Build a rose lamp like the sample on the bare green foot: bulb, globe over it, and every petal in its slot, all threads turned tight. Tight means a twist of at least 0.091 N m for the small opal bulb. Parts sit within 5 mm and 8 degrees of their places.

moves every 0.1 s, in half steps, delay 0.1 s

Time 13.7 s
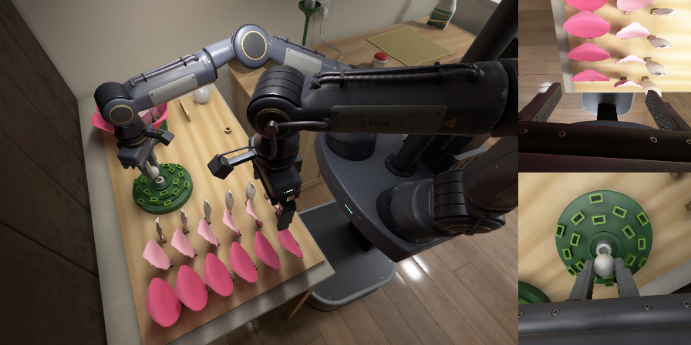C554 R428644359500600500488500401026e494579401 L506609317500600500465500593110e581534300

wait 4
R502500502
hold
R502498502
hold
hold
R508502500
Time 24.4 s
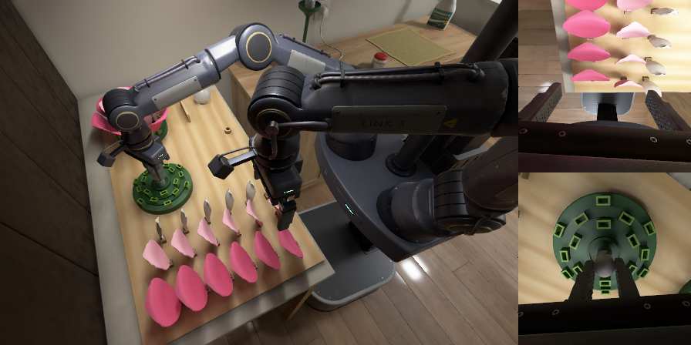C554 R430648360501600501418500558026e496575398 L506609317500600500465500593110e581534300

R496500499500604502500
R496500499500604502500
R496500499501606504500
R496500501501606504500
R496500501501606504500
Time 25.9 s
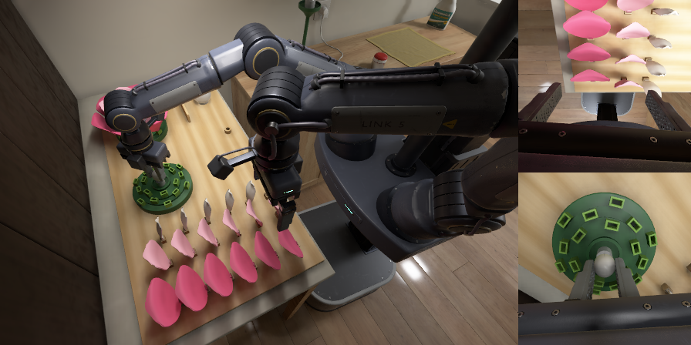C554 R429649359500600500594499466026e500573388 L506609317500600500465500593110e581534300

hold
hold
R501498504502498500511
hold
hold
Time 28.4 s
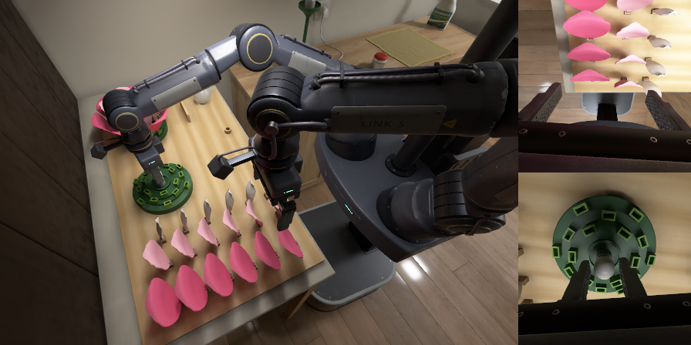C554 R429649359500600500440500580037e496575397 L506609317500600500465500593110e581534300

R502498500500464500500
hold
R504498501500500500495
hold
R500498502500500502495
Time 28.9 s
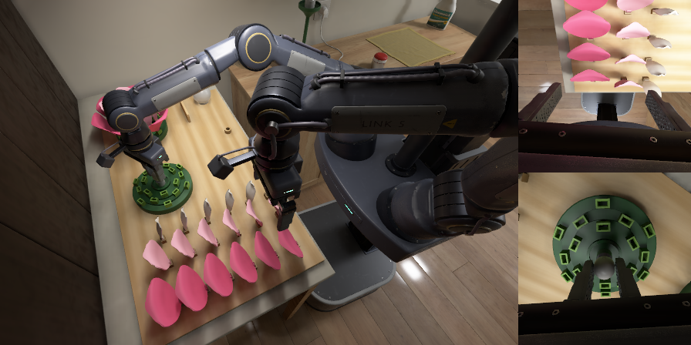C554 R429649359500600500414500550027e496575398 L506609317500600500465500593110e581534300

hold
R500498502500500500495
hold
hold
R500498502500524500500
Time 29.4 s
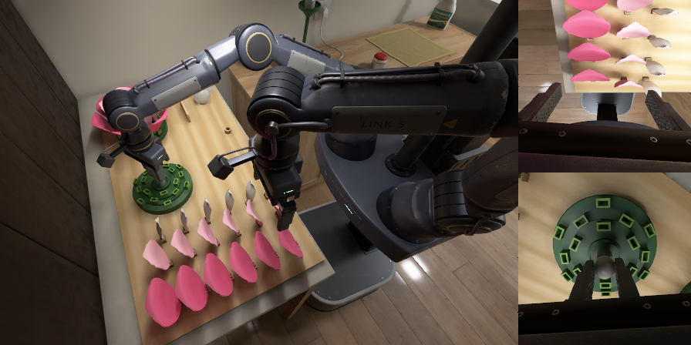C554 R429649359500600500414500550026e496575398 L506609317500600500465500593110e581534300

R500498502500552502500
R500498502500576502500
R500498502500596500500
R500498502500604500500
R500498502500606502500
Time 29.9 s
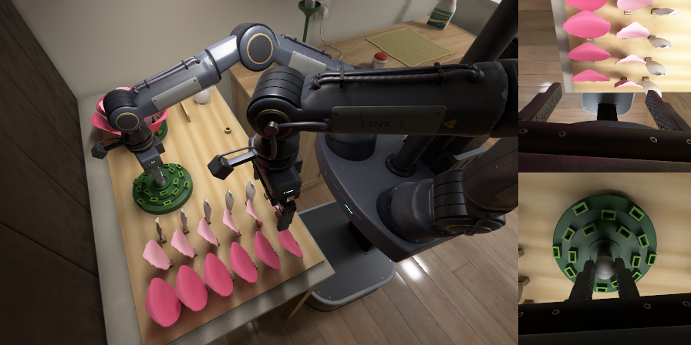C554 R429649359500600500449500586026e497574396 L506609317500600500465500593110e581534300

R500498502500604502500e500500492
R500498502500604500500
R500498502500604500500
R500498502502606500500
R500498502502606502500
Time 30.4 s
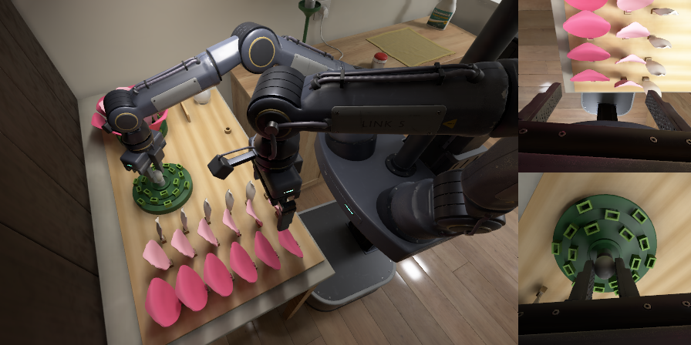C554 R429649359500600500533500594026e498573394 L506609317500600500465500593110e581534300

R500498500502606502500
R500498500500602502500
R500498500500604502500
R500498500500604500500
R500498500500602500500
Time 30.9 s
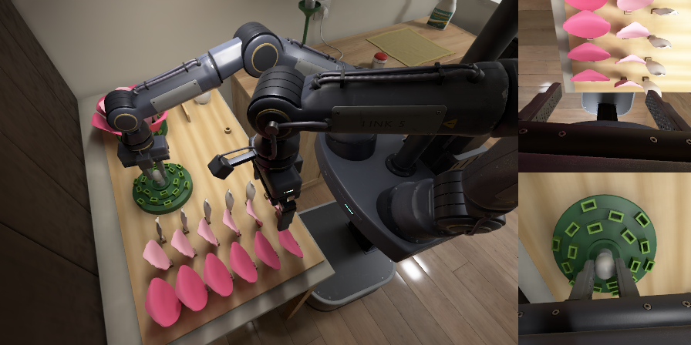C554 R429649359500600500598500518026e499573390 L506609317500600500465500593110e581534300

R500498498500588502500
R500498498500566502500
R498498498498536502500
R498498500498514502500
R498498500500504502500
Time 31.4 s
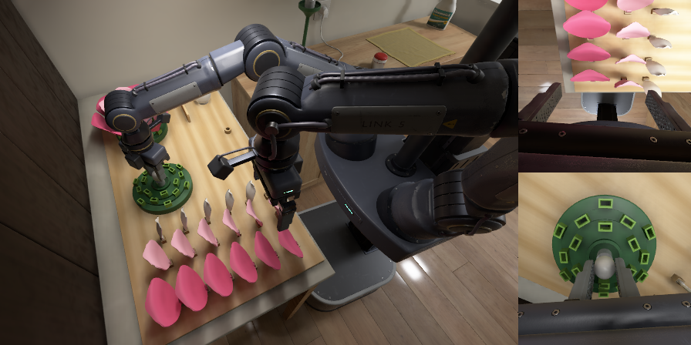C554 R429649359501600500588499453026e500573387 L506609317500600500465500593110e581534300

hold
hold
R500498500498500502520
hold
hold
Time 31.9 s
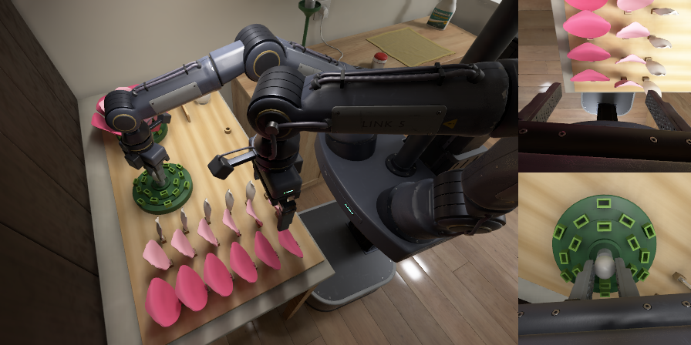C554 R429649359501600500587499451026e500573387 L506609317500600500465500593110e581534300

hold
hold
hold
hold
hold
hold
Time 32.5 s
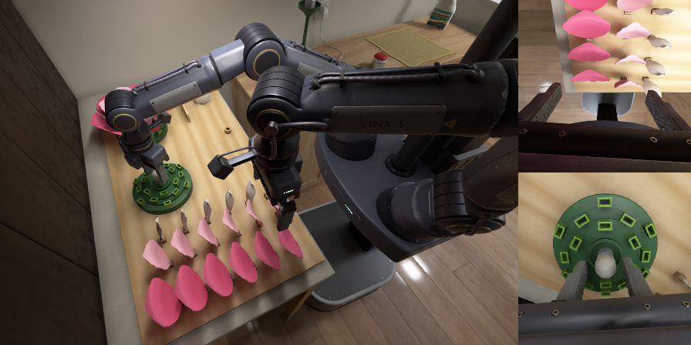C554 R429649359500600500587500451046e500572387 L506609317500600500465500593110e581534300

hold
R502496502
R502480502
R502462502
R509438504500496500500
R521424510500488500500
R544428525500466500500
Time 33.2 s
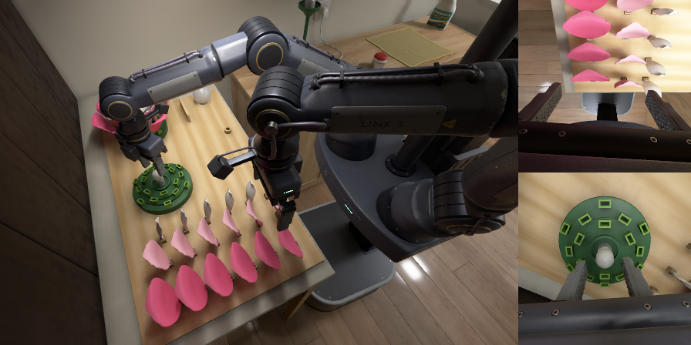C554 R429642360500600500588500452046e502569388 L506609317500600500465500593110e581534300

R566442539502442500540
R577450542500428500540
R578454540500426500540
R575458541500430498540
R565466537502442498540
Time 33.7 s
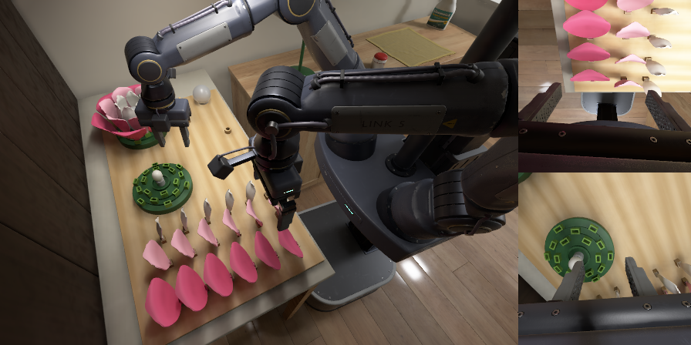C554 R447625370499600500600501508060e516549400 L506609317500600500465500593110e581534300

R549480528502462500533
R532496515500482500500e516486527
R516502507
hold
hold
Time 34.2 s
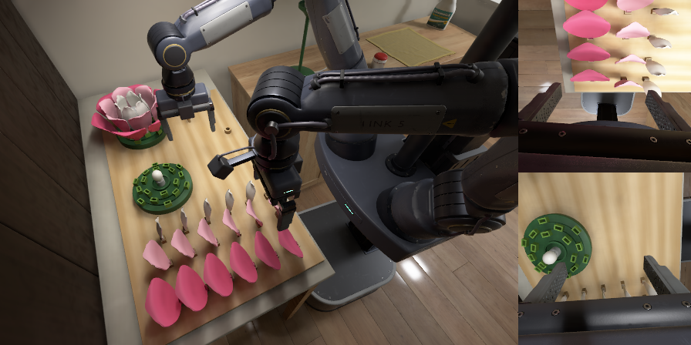C554 R456622375500600500595500532100e524541409 L506609317500600500465500593110e581534300

hold
R502488502e496494499 L502488502e498490500
R502472502e496476499 L502472502e498474500
R502456500e498462498 L502456500e498460500
R502448500e499458496 L502448500e500458500
R502448500e500458498 L502448500e500458500
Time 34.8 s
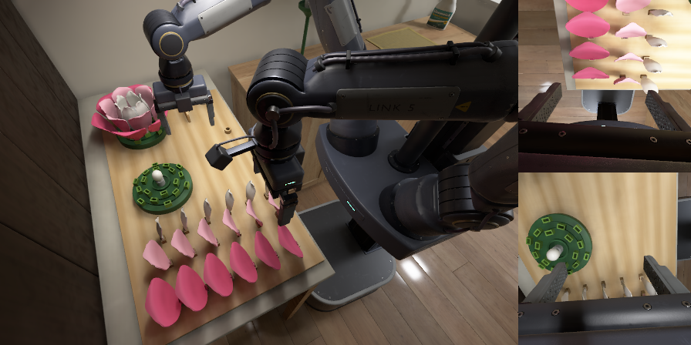C554 R456616375500600500595500531100e524537410 L506602317500600500464500593110e581529300

R502454500e498460498 L504454501e498460500
R502458500e496462499 L502458502e498460500
R502468502e495464497 L502468500e496460499
R502486502e493476497 L502486500e494474499
hold
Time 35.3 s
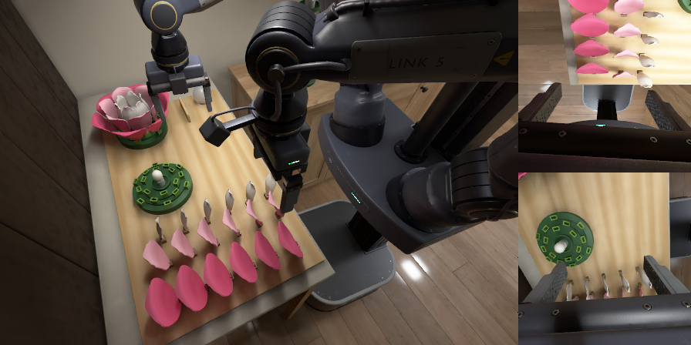C554 R456605375500600500595500531100e524526410 L506592317500600500465500593110e581518300

hold
hold
hold
hold
B500499506
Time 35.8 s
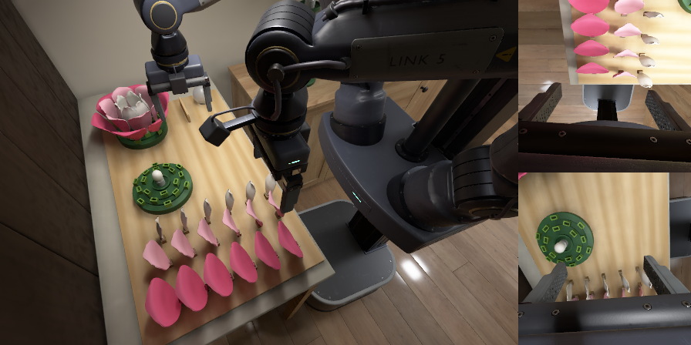C554 R456605375500600500595500531100e523524410 L506592317500600500465500593110e581517300

B499497516
B498494528
B498491537
B497489548
B497488557
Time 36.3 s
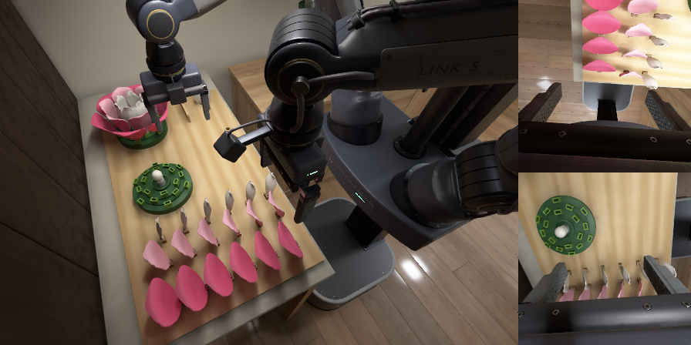C554 R456605365500600500592500540100e521524406 L511592311500600500456500590110e586516301

B496486565
B496484571
B496483576
B497483577
B496483578
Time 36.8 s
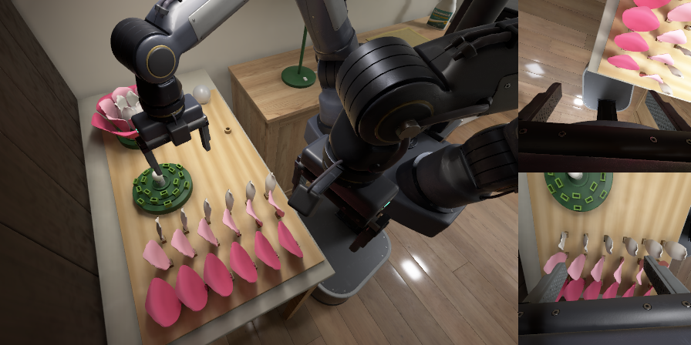C554 R461605336500600500579500562100e513524393 L528592298500600500435500576110e602516307

B496483580
B496483578
B496484572
B496485567
B497487560
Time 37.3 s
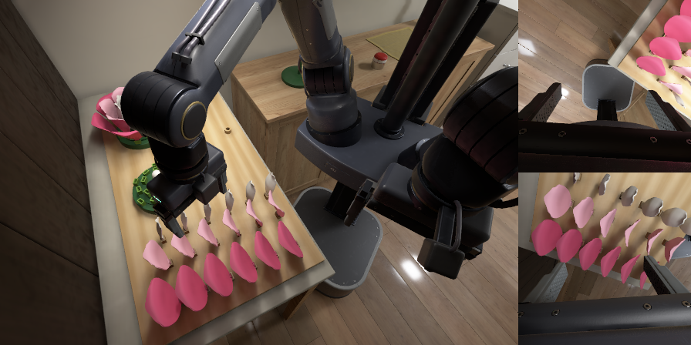C554 R475605306500600500558500582100e509524376 L550592289500600500416500554110e619516318

B498489552
B498491542
B498493532
B498495522
B499498510
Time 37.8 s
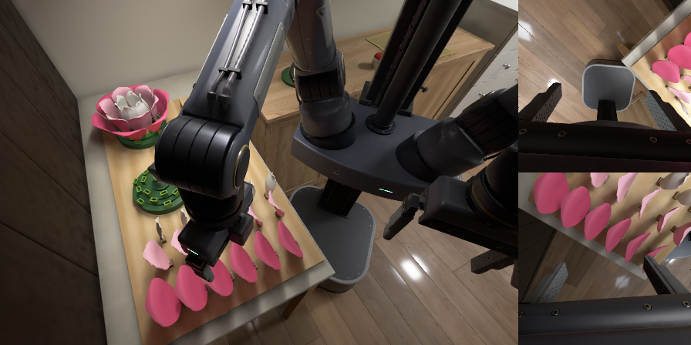C554 R487605292500600500544500590100e509524364 L563592287500600500408500540110e627517328

hold
hold
R497496521500500500495 L512506516
R490496547500502500500 L524518534
R483500580500508500500 L536538553
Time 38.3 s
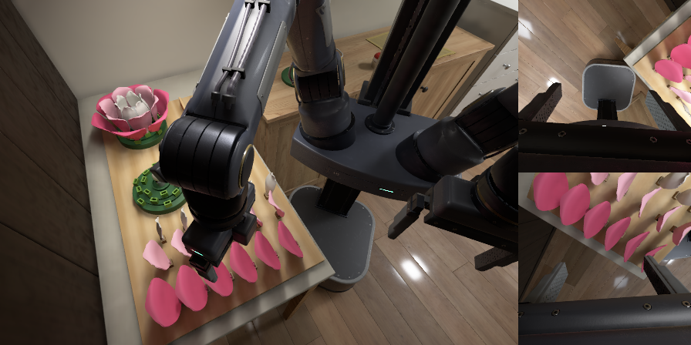C554 R487605294500600500543500590100e509524365 L566593288500600500408500539110e629516330

R478508603500512500500 L547558565500500500490
R474516616500520500500 L553572574
R472520623500530500497 L556578578
R471522627500540500500 L555578574
R472522625500544500500 L549572565
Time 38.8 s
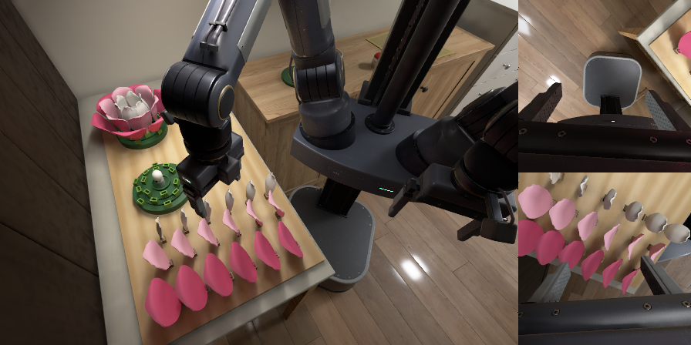C554 R480609323500600499560500580092e508517386 L578611307500600500408500539102e639514337

R472524623502546500500 L535558548
R470524623502546500500 L521540528
R470522625502548500500 L509520512
R472522625500548502500
R472522625500548502500
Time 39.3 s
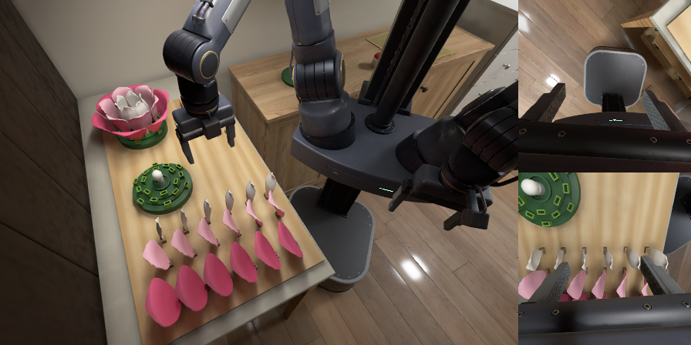C554 R472615356500600500588500548092e511515407 L585622315500600500408500539100e641514338

R473522627502548500500
R472522623502546500500
R470524625500548500500
R470524625500548502500
R472522623502548502500
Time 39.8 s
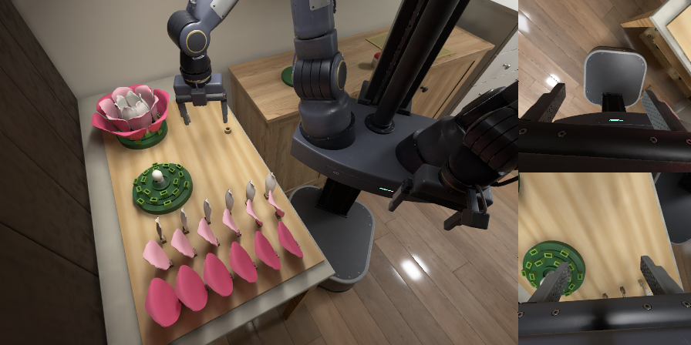C554 R465621386500600500600500509092e517515420 L585622315500600500408500539100e641514338

R472522623502548500500
R471524627500548500500
R470524623500546502500
R470522623502546502500
R470522625502546500500
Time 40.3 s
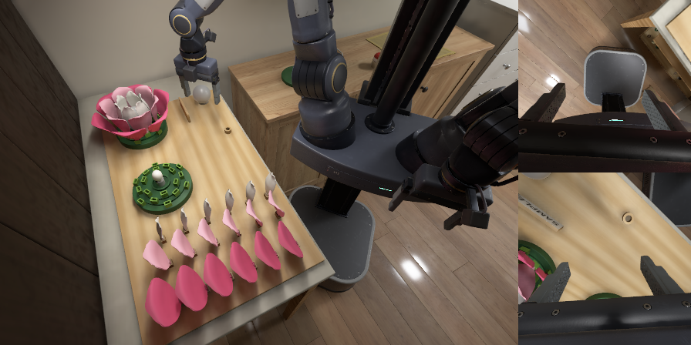C554 R456629422500600499592500461092e512515412 L585622315500600500408500539100e641514338

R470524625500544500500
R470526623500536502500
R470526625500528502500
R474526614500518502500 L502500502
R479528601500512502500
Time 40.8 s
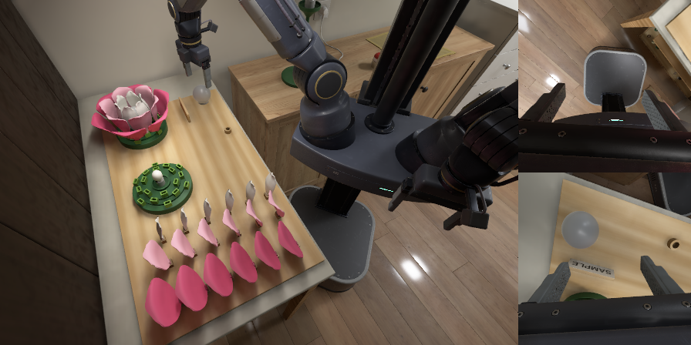C554 R447636455501600500574499433092e485530401 L585622315500600500408500539100e641514338

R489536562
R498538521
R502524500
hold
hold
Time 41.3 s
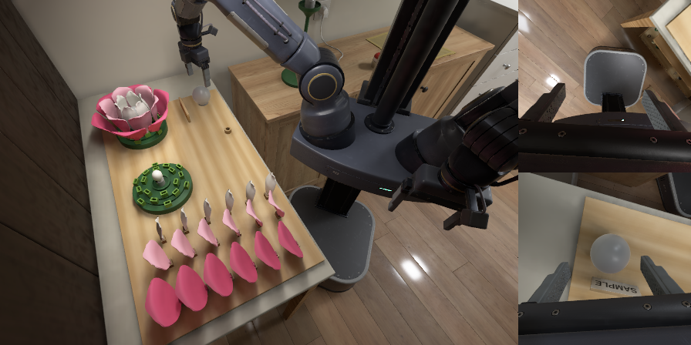C554 R445644466500600500572500430092e474541408 L585622315500600500408500539100e641514338

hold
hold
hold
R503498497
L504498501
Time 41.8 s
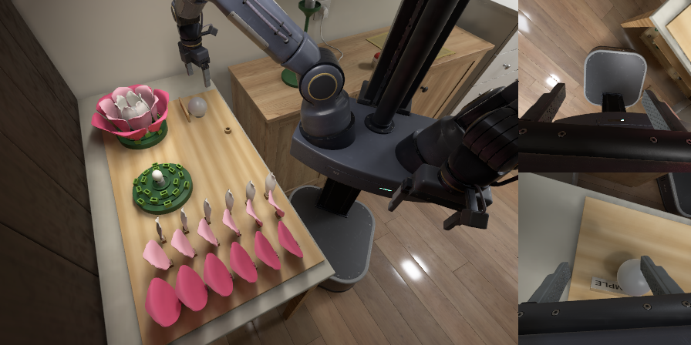C554 R445644466500600500572500430092e474541408 L585622315500600500408500539100e641514338

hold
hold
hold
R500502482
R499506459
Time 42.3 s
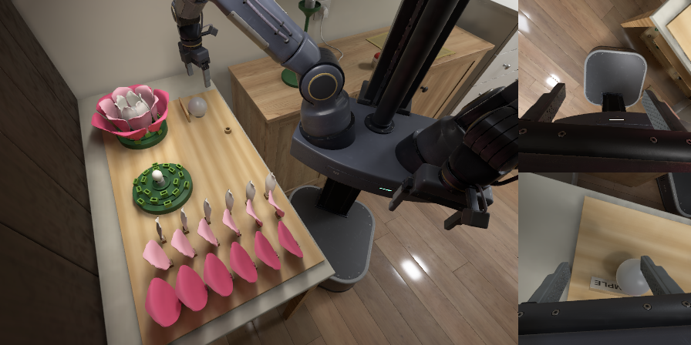C554 R445644465500600500572500430092e474540408 L585622316500600500408500539100e641514338

R497508441
R497510433
R497514431
R498522435
R500542461
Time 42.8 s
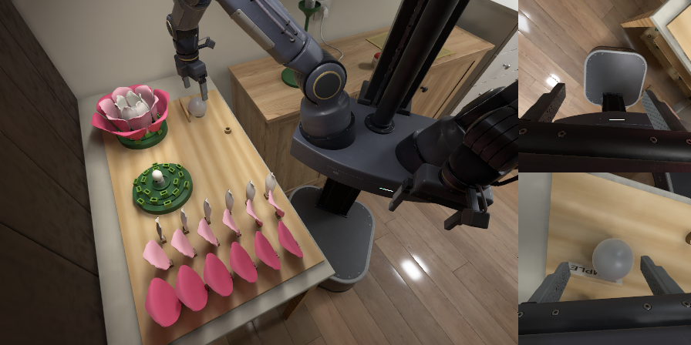C554 R444647449500600500572500430092e477537401 L585622316500600500408500539100e641514338

R501558485
R502552500 L502500502
R502534500500500500496
R502514500
R502502502
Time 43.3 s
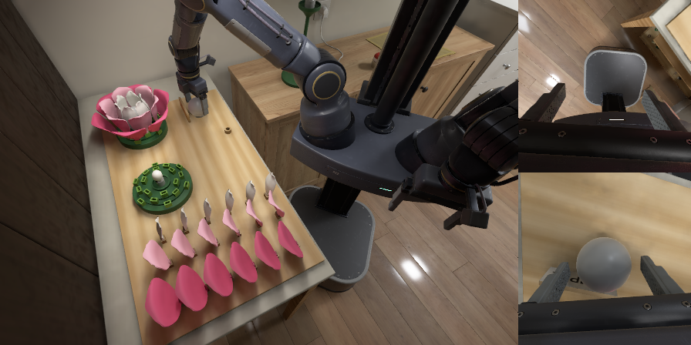C554 R443659445500600500572500430092e472543399 L585622316500600500408500539100e641514338

R502498502500500500496
hold
R502498500500500500496
hold
R504498501500500500496
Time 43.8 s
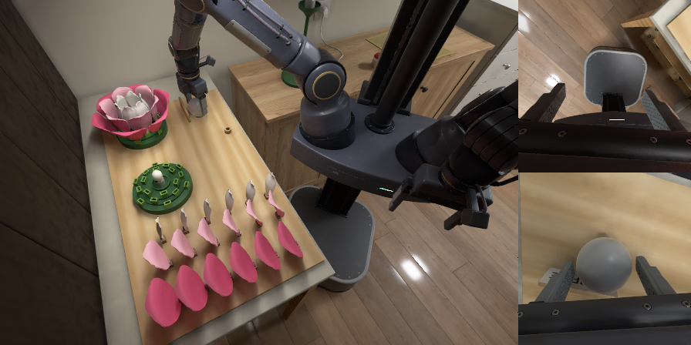C554 R443659445500600500572500430080e471543399 L585622316500600500408500539100e641514338

hold
R502498502500500500496
hold
R502498500500500500496
hold
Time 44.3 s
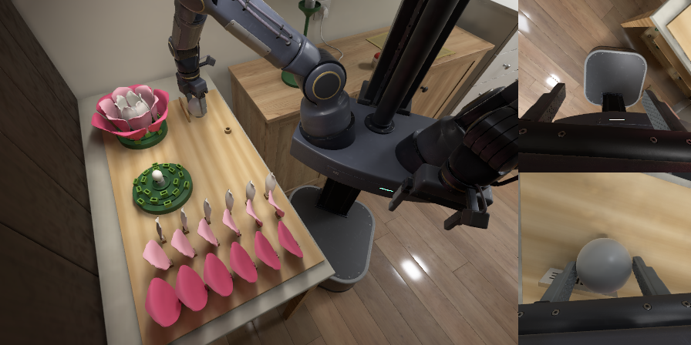C554 R443659445500600500572500430069e471543399 L585622316500600500408500539100e641514338

R502498502500500500496
hold
hold
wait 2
R502488500
R504476499
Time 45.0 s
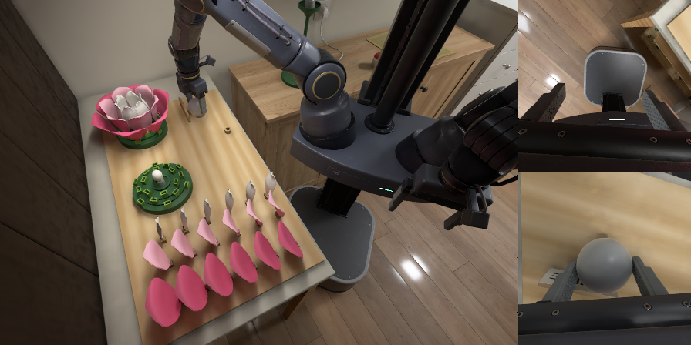C554 R443659445501600500572500430069e471543399 L585622316500600500408500539100e641514338

R505464495
R507458484
R518460451
R529468416
R532472393
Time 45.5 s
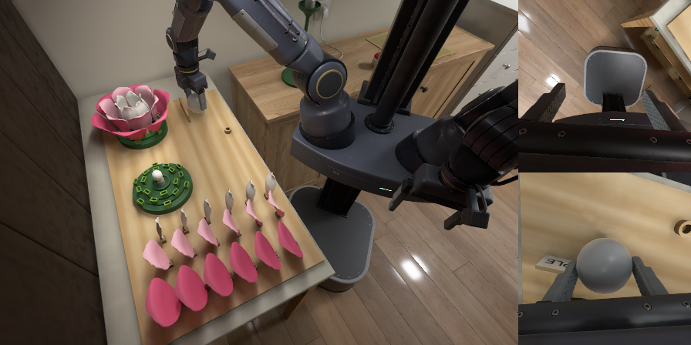C554 R445651440500600500572500430069e478536396 L585622316500600500408500539100e641514338

R529472383
R513474382
R498472378
R481472379498500500500
R470472384
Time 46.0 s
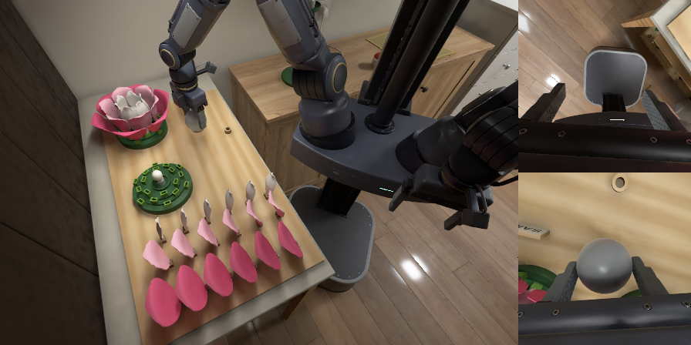C554 R449643407501600501572500430069e493525384 L585622315500600500408500539100e641514338

R460472386
R455472387
R451472388
R447474391
R448480393
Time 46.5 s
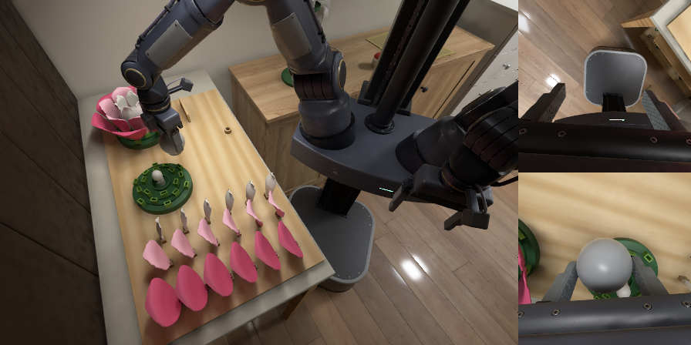C554 R437636376500600500572500430069e498527369 L585622315500600500408500539100e641514338

R454492402
R472530439
R492566481
R500566502
R501544504
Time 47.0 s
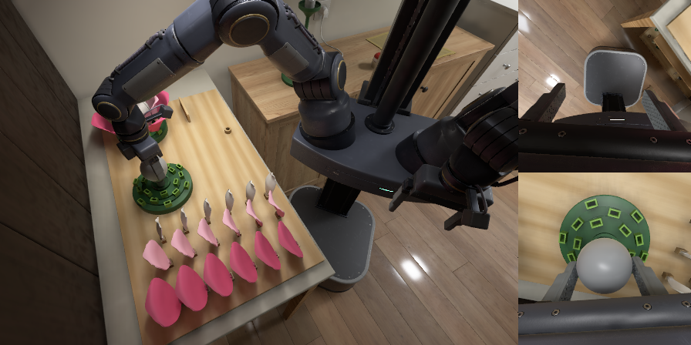C554 R429643359501600500572500430069e493538357 L585622315500600500408500539100e641514338

R502520502
hold
hold
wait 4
R503496503
hold
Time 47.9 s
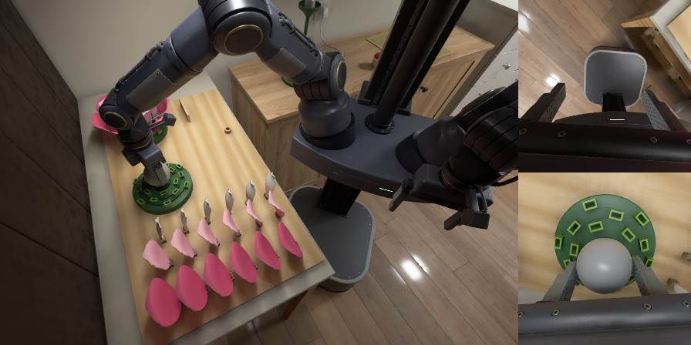C554 R429647359500600500572500430069e491540356 L585622315500600500408500539100e641514338

R502498502
hold
hold
R500502500
R500504498
R500506498
